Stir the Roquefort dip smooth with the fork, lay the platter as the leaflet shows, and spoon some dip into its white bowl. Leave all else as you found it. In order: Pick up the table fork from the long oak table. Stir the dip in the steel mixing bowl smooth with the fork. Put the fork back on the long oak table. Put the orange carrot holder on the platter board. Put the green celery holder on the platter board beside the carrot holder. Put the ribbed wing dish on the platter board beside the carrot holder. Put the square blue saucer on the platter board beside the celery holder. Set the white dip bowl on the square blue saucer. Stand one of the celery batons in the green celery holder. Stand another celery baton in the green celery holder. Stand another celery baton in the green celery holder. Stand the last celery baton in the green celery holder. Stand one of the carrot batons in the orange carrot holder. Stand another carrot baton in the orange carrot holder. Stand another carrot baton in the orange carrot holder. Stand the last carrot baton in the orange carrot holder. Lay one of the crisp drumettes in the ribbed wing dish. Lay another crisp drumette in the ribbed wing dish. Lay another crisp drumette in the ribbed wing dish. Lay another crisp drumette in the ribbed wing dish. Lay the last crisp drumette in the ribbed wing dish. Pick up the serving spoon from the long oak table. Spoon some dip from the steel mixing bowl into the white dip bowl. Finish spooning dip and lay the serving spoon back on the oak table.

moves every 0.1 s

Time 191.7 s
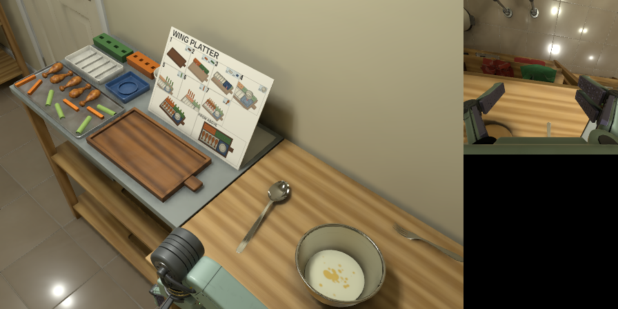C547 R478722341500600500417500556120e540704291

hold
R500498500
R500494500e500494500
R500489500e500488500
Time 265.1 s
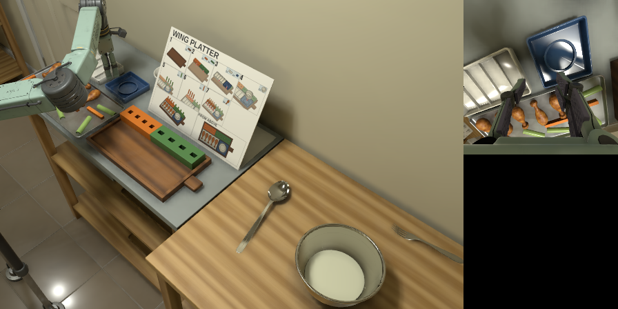C547 R388735574500600500548500412056e387687482

R459504553500480501500
R462503550501481501500
R467503543501483500500
R474503533501487500500e496506534
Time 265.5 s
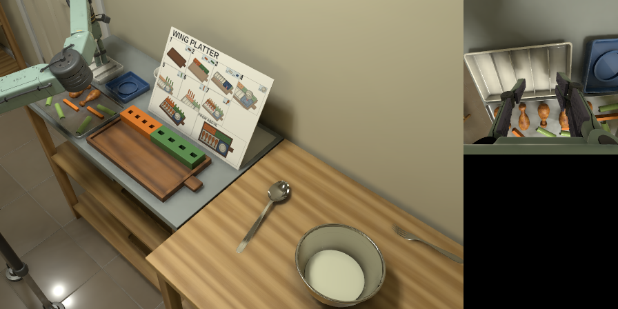C547 R372736594500600499569499428056e386687504

R482502523501491500500
R488501516501494500500
R493500509500496500500
R497500505
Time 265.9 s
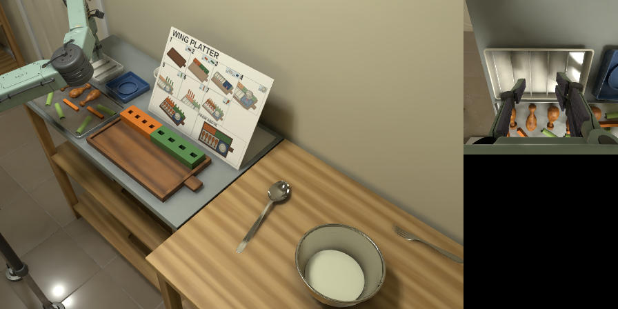C547 R368737600500600499575500434056e385688512

hold
hold
hold
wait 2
R499504500
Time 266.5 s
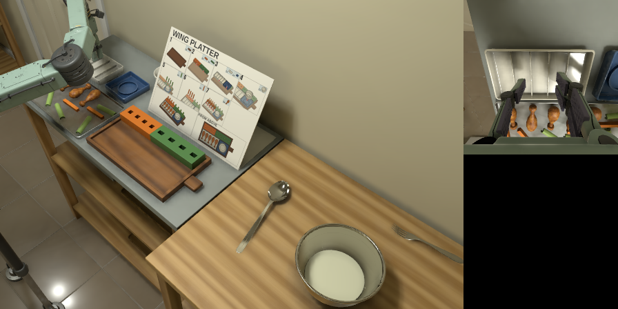C547 R368737600500600500575500434056e385688512

R498509500
R498515500
R499520500
R500521500
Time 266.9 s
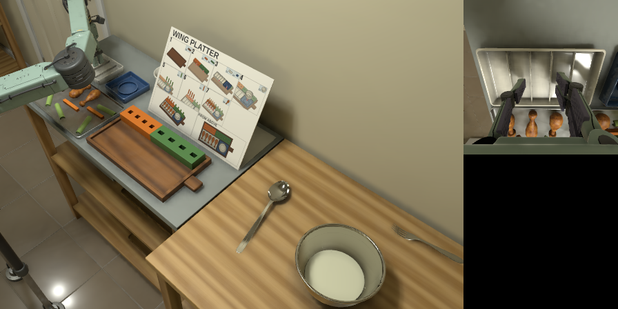C547 R367744600500600500575500434056e385691512

R500518500
R500512500
R500507500
R500504500
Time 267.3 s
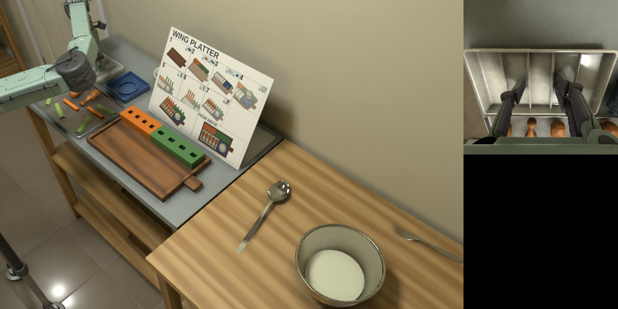C547 R367749600500600500575500434056e386694512

hold
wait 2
R500500500500500500481
hold
hold
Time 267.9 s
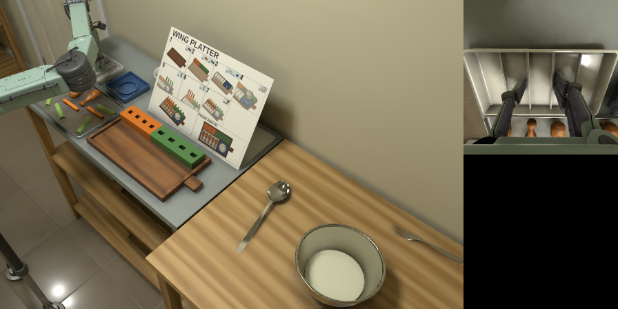C547 R367749600500600500575500434051e386694512

hold
hold
hold
hold
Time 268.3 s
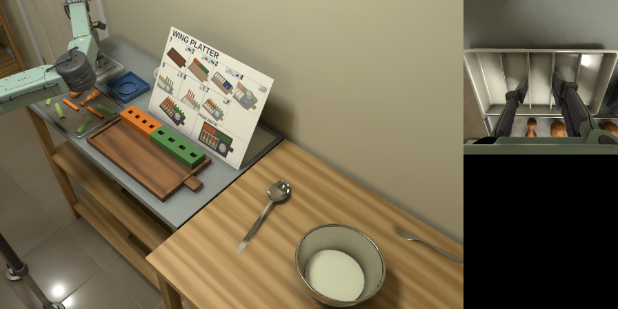C547 R367749600500600500575500434045e386694512

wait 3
R500490499
R502478496
R508466482
R515463465501500500490
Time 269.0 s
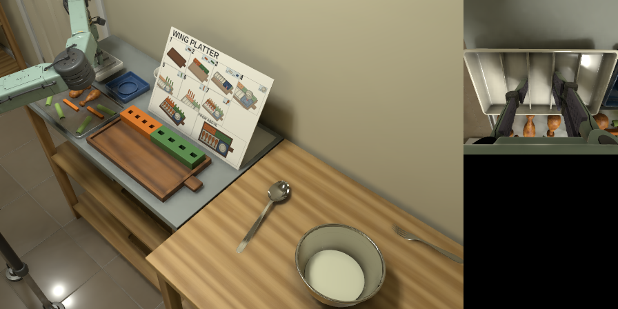C547 R368741597500600500575500434045e386690509

R522475449
R526488442
R528495438e502507439
R528496437e496503438
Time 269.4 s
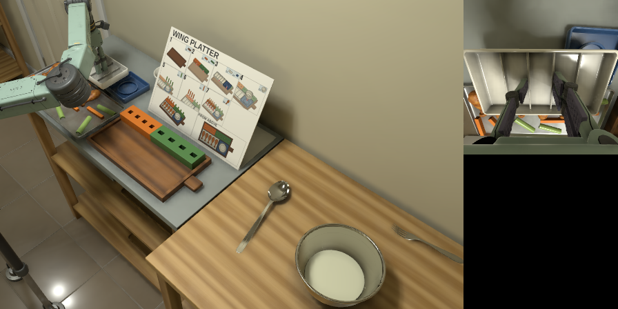C547 R379734574500600501575501434045e388689485

R528496437e488491437
R527496437e484491441
R527496438e482499443
R528496438
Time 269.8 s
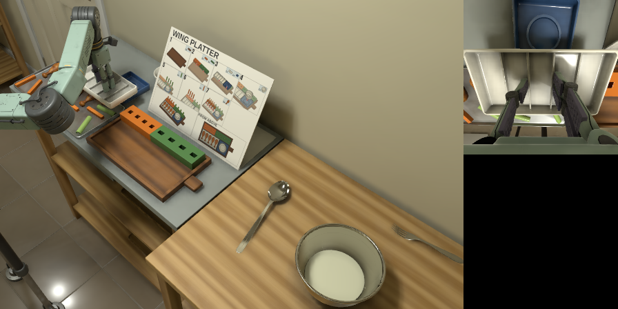C547 R391733547500600501575501434045e382688458

R527496439e474494450
R527496439e471490454
R528495437e472498458
R528495438e475505464
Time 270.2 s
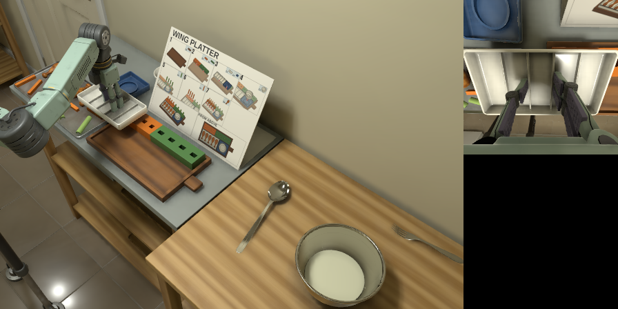C547 R403732521500600501575501434045e371687437

R527496440e474499469
R525497443e473489475
R522499450e477492480
R516503463
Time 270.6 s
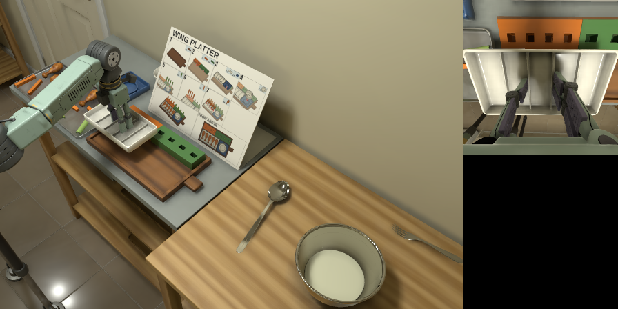C547 R414731497499600501575501434045e360685426

R510508479
R504511492
R501509498
R500504500
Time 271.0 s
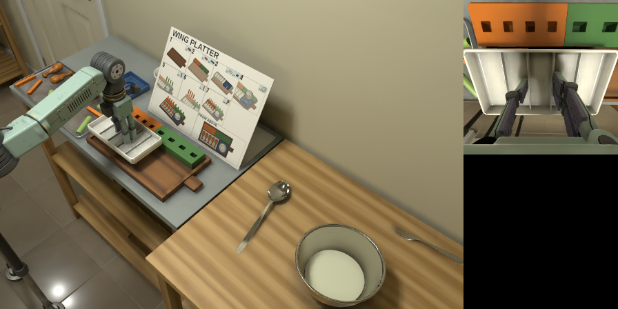C547 R417736491500600500575500434045e358688423

R500500500
hold
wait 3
R500499500
R501501499
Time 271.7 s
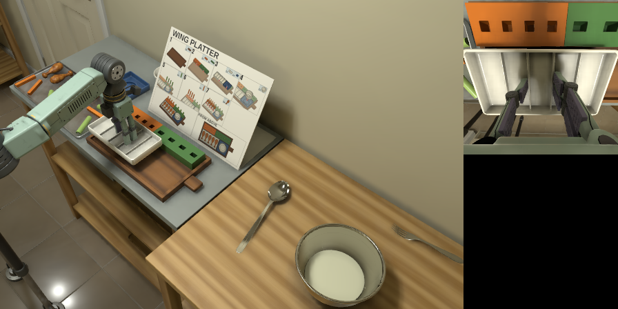C547 R417736491500600500575500434045e358688423

R502503498
R501504498
R500504499
R500504500
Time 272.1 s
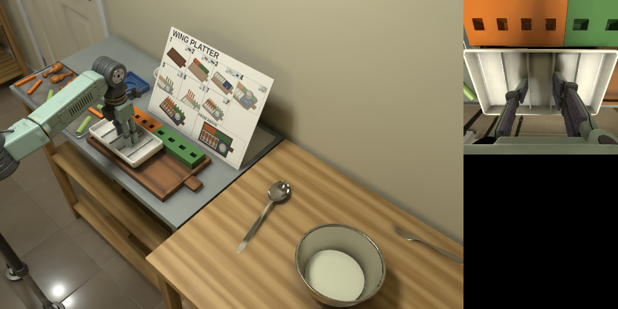C547 R418738490500600500575500434045e358689423

R500504500
R500504501
R500504501
R501504502
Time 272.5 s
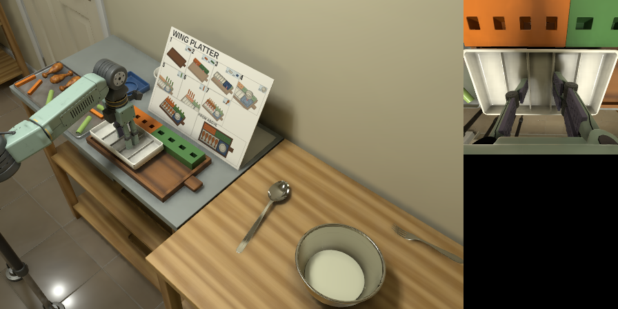C547 R418741490500600500575500434045e359690423

R502503502
R501503501
R500504500
R500505500
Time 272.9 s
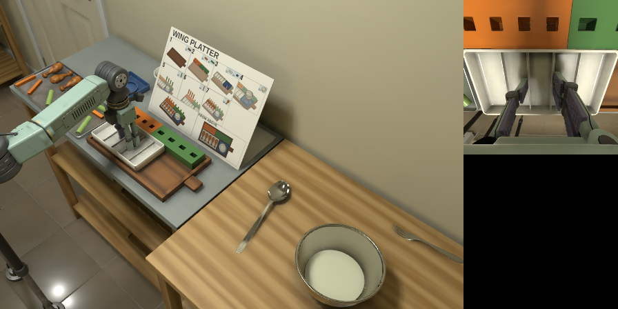C547 R418743491500600500575500434045e359692423

R499504500
R498502501
R498501501
R499501501
